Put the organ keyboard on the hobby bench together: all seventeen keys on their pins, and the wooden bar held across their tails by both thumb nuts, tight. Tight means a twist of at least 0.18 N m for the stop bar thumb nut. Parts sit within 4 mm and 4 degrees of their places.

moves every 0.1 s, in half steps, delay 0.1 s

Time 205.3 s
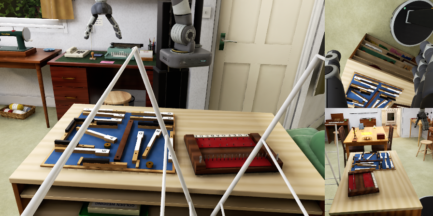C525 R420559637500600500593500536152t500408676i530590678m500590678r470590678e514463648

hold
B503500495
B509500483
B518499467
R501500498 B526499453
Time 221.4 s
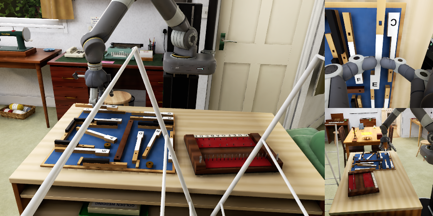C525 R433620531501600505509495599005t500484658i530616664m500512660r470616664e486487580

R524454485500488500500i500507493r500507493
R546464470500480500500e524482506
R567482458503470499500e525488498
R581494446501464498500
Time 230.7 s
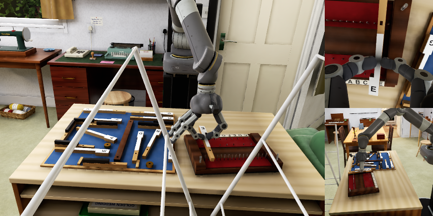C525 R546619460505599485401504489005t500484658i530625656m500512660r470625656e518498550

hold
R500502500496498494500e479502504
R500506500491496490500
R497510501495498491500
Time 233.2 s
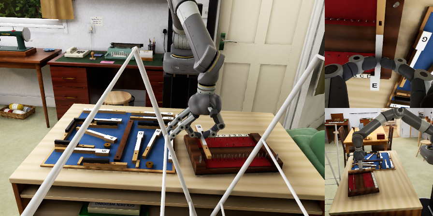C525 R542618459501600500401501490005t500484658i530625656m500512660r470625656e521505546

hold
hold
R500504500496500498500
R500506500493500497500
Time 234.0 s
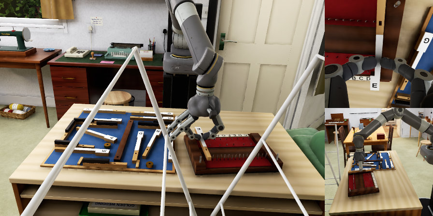C525 R542620459502600497401502490005t500484658i530625656m500512660r470625656e519505546

R499522502
R498522499
R500518500
R500514500
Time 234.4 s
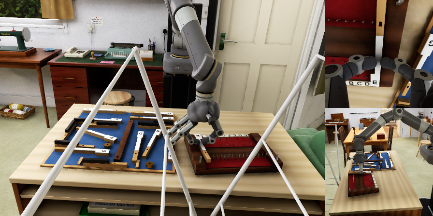C525 R542625459502600497401502490005t500484658i530625656m500512660r470625656e519507544

hold
R500502500
hold
hold
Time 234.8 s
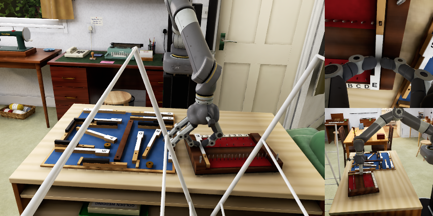C525 R542627459502600497401502490005t500484658i530625656m500512660r470625656e519508544

Rt500503498m500495498
Rt500499500m500499500
Rt500498500m500502500
Rt500497500m500503500
Rt500496500m500505500
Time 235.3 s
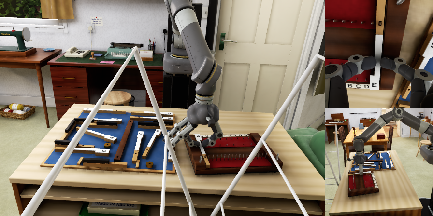C525 R542627459502600497401502490006t500483658i530625656m500512659r470625656e519508544

Rt500496500m500507501
Rm500507501
Ri500500501m500506502r500500501
Rm500505502
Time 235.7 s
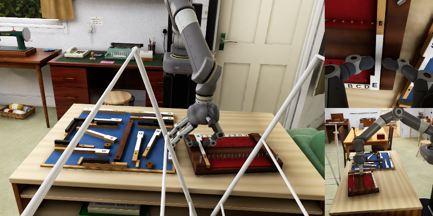C525 R542627459502600497401502490015t500479658i530625656m500518659r470625656e519508544

hold
R500498500
R499492502501502498500
R494476508501506498500
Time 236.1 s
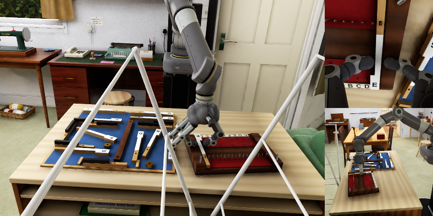C525 R542627459502600497401502490019t500479658i530625657m500521660r470625657e519508544

R487458518500512500500m500499500
R478454539500524500500m500498499
R467464560503538499500m500497499
R458478575503548499500t500501500e482442551
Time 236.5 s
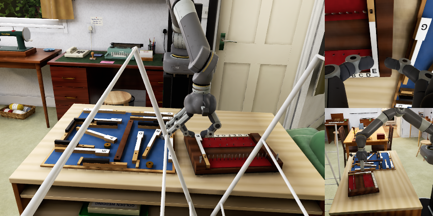C525 R538619465502600497400502505019t500478658i530625657m500520660r470625657e518501549

R450492583504554500500m500499500
R450498587504554500500
R450500587504556500500
R449500589504556500500
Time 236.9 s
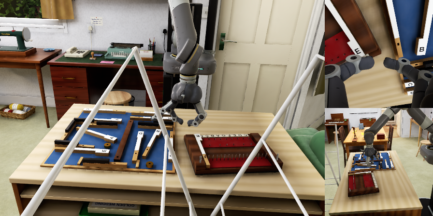C525 R528617484502600498411502545017t500479658i530625657m500519660r470625657e515488561

R448500588504556502500
R448500588505556502500
R450500587506556501500e499468548
R449500589505556502500e497472547
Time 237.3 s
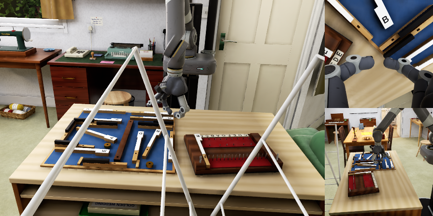C525 R516617504501600500439500579017t500479658i530625657m500519660r470625657e516478572

R448500588505554502500
R450504587505554502500
R451514585505554502500
R455526576504548502500
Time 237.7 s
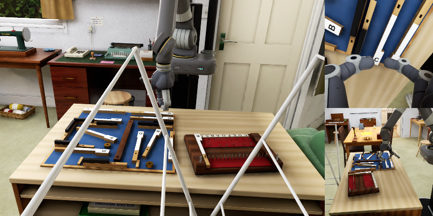C525 R505618524500600503477497597017t500479658i530625657m500519660r470625657e516472583

R463536563504540502500
R474536543504528502500
R488524523504516502500
R495512511
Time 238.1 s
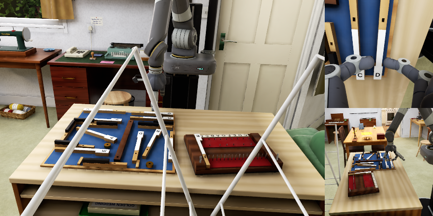C525 R498625536501600505505495600017t500479658i530625657m500519660r470625657e514472584

hold
R500500500
hold
hold
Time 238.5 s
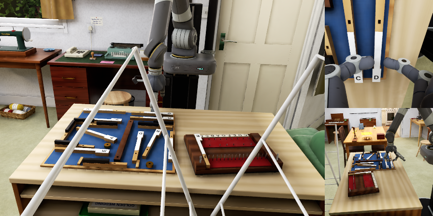C525 R497626537500600506506494600017t500479658i530625657m500519660r470625657e514473583

R500508500
R498516499
R498520499
R500520500e505508483
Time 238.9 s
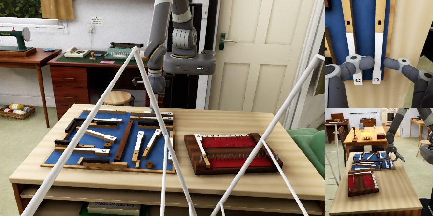C525 R497628537500600506506494600017t500479658i530625657m500519660r470625657e513474581

R500516500e510506483
R502512501499502502500e508504488
R500506500e508502492
R499504502500500500500e507502494
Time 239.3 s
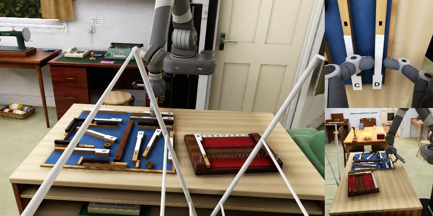C525 R497631537500600505507495600017t500479658i530625657m500519660r470625657e514475578

Re503500497
hold
hold
Rt500504500m500496500
Rt500505500m500495500
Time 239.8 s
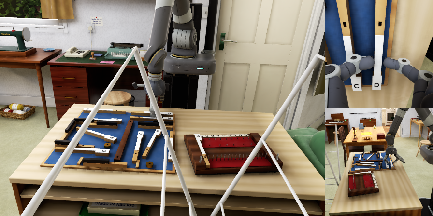C525 R497632537500600505506495600016t500479658i530625657m500519660r470625657e515476577

Rm500495500
Rt500504500m500495500
Rt500504500m500495500
Rt500501498i500499501m500497498r500499501
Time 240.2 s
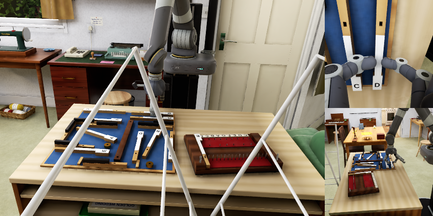C525 R497631537500600505506495600008t500483659i530625657m500514661r470625657e515476577

Rt500502497i500496503m500494496r500496503
Rt500504496i500492507m500491494r500492507
Ri500492506r500492506
R500496500t500506497i500492506m500491495r500492506
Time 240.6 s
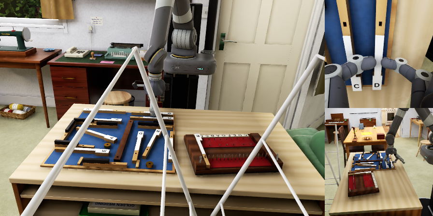C525 R497632537500600505506495600008t500483658i530620661m500514660r470620661e515476577

R500490500i500492506r500492506
R500480500i500492505r500492505
R500474500i500492505r500492505
R500470500i500492505r500492505
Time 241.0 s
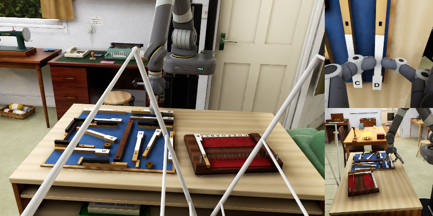C525 R497628537500600505506495600008t500483658i530609669m500514660r470609669e516474579

R500468500i500492505r500492505
R500472500i500492504r500492504
R500480500
R500490500
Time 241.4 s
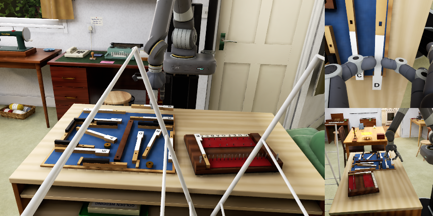C525 R497622537500600505506495600008t500483658i530599674m500514660r470599674e518471584

Ri500496502r500496502
hold
hold
Ri500506497r500506497
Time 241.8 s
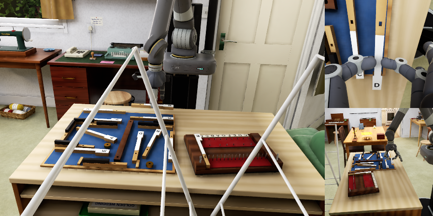C525 R497621537500600505506495600008t500483658i530595676m500514660r470595676e519471585

Ri500506497r500506497
Ri500506497r500506497
Ri500506497r500506497
Ri500506497r500506497
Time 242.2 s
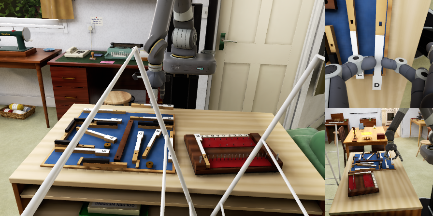C525 R497621537500600505506495600008t500483658i530601673m500514660r470601673e519471585

Ri500506496r500506496
Ri500506496r500506496
Ri500506496r500506496
hold
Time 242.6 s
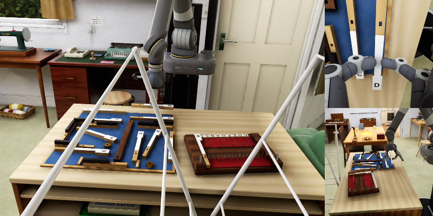C525 R497621537500600505506495600008t500483658i530609669m500514660r470609669e519471585

hold
R502492496500498500500i500514489r500514489
R507484490500494500500i500514489r500514489
R518470473500482500500i500512490r500512490
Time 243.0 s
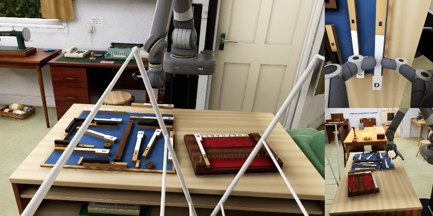C525 R497620536500600505505495600008t500483658i530618662m500514660r470618662e519471585

R530462457500472500500
R543470438500462500500
R551486424501452498500
R554496419499448497500
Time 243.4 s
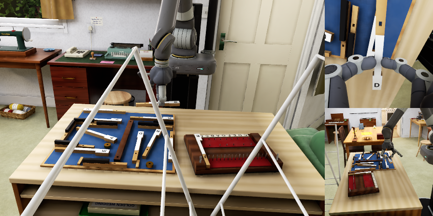C525 R505614525499600505481495598008t500483658i530626655m500514660r470626655e522470586

R554500417499446497500
R558500419498446499500
R557500416498448499500e498528455
R557500416498448499500
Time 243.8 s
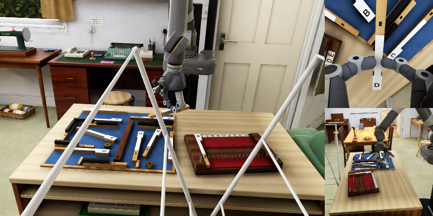C525 R518614507498600505442495581008t500483658i530626655m500514660r470626655e523475576

R554500417498446499500
R556500418497446497500
R556500418497448497500
R556500418498448499500
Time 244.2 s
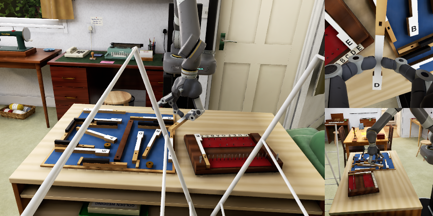C525 R530614488498600503414496551008t500483658i530626655m500514660r470626655e524483565

R556500418498448499500
R555502420496448498500
R552506422496450498500
R544518436496458498500e506552457
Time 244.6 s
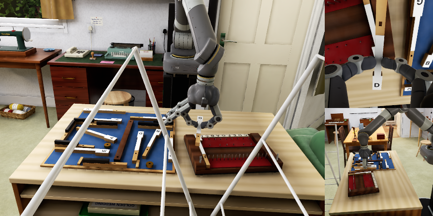C525 R542614470497600501401497512008t500483658i530626655m500514660r470626655e526493554

R534528449498468499500
R518526469498480499500
R511516485498490499500
R503506497
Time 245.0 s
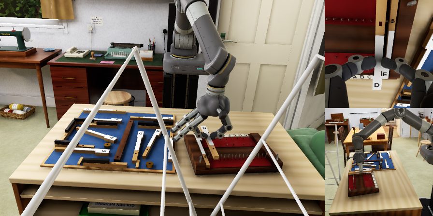C525 R549619460498600500400498491008t500483658i530626655m500514660r470626655e528504545

hold
hold
R498498499498500499500
hold
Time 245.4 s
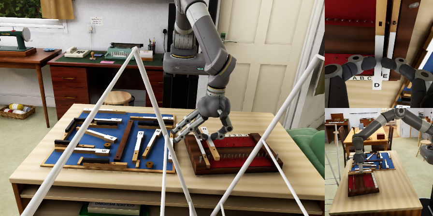C525 R549620460498600500401498490008t500483658i530626655m500514660r470626655e529504545

hold
R499502502
R501506503502502501500
R500510500
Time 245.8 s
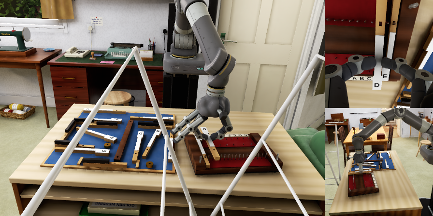C525 R549620460498600499401498490008t500483658i530626655m500514660r470626655e528504545

R500514500
R500516500
R500516500
R500516500
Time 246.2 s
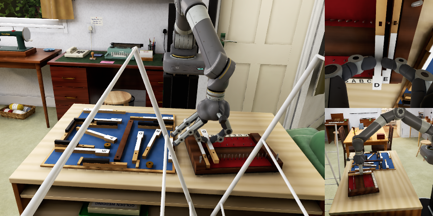C525 R549623460498600500400498491008t500483658i530626655m500514660r470626655e529506544

R500518500
R500514500
R500508500
R500504500
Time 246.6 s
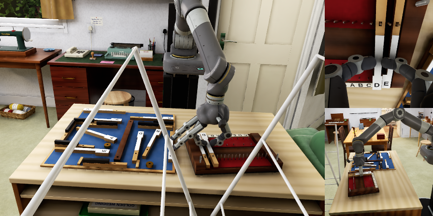C525 R549626460498600500400498491008t500483658i530626655m500514660r470626655e529508543

hold
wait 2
Rt500503499m500495498
Rt500500499m500499500
Rt500498500m500502500
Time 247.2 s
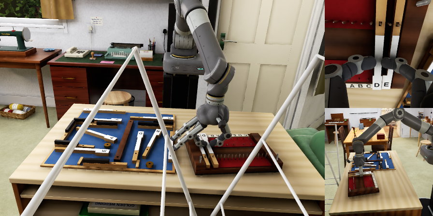C525 R549627460498600500400498491008t500483658i530626655m500514660r470626655e529508542

Rt500497500m500503500
Rt500496500m500505500
Ri500499501r500499501
hold
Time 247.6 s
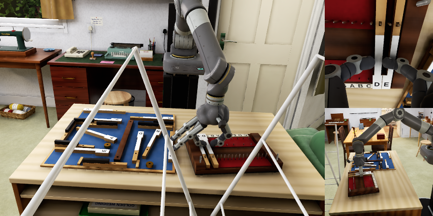C525 R549627460498600500400498491014t500480658i530626655m500517660r470626655e529508542

hold
R499496502
R497490501
R486476502500502500500
R469458506500506500500
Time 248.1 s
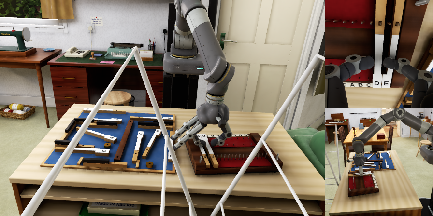C525 R549626460498600500400498491017t500479658i530625656m500519660r470625656e529507543

R446456513500510500500
R424468519500512500500
R410484519502516501500i500499501r500499501e457478523
R403494520501518503500e455486517
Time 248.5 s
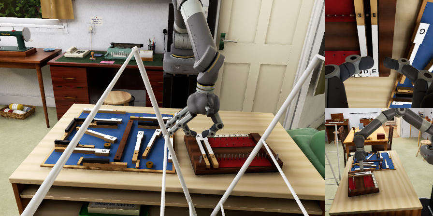C525 R538618462497600499400497498017t500479658i530625656m500519660r470625656e524501548

R401498521501518503500
R400500523501516503500t500501500
R403506522501516503500
R406514519500516500500
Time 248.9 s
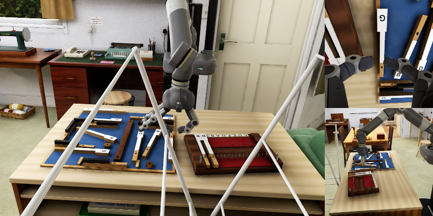C525 R516617467496600500401496511017t500479658i530624657m500519660r470624657e515497552

R418524516500514500500
R440536513501512503500
R464534508
R485524504499502502500
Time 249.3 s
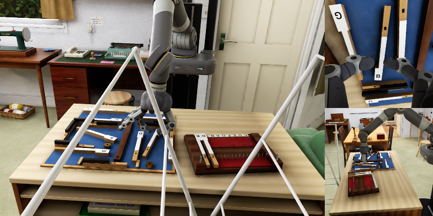C525 R498622471495600501403495522016t500479658i530624657m500519660r470624657e508499553

R495512502
hold
hold
hold
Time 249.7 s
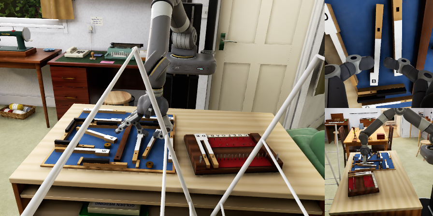C525 R496626472495600501403495523016t500479658i530624657m500519660r470624657e507501552

hold
R500508500t500501499m500498499
R501516498501502498500t500503499i500496504m500495498r500496504
R501520498t500501499i500499500m500498499r500499500
